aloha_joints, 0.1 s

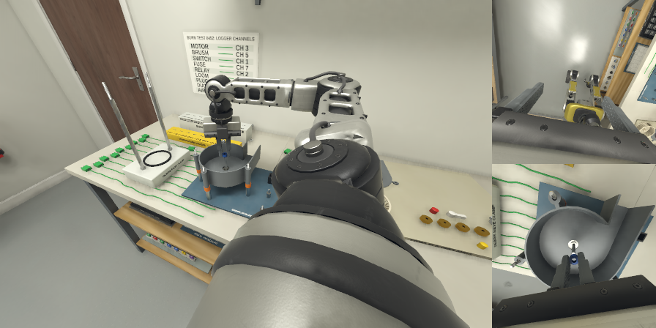R joints 64 93 -65 100 -89 89 67, 344 -505 149, 0 0 -100, -87 -50 0, 16. L joints 156 40 -110 104 -37 103 -119, 299 165 442, 0 0 -100, 0 -100 0, 110. Torso joints 402. Base. Head -66 38. Camera 75 -79 488, 32 -72 -61, -91 -41 0
[2.717, 0.706, -1.925, 1.820, -0.653, 1.799, -2.075, 1.00, 1.120, 1.624, -1.135, 1.740, -1.548, 1.551, 1.169, 0.14, 0.402, 0.000, 0.000, 0.000, -1.153, 0.662]

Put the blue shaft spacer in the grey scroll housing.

[2.717, 0.707, -1.925, 1.821, -0.652, 1.799, -2.075, 1.00, 1.110, 1.616, -1.142, 1.721, -1.555, 1.535, 1.156, 0.00, 0.402, 0.000, 0.000, 0.000, -1.152, 0.662]
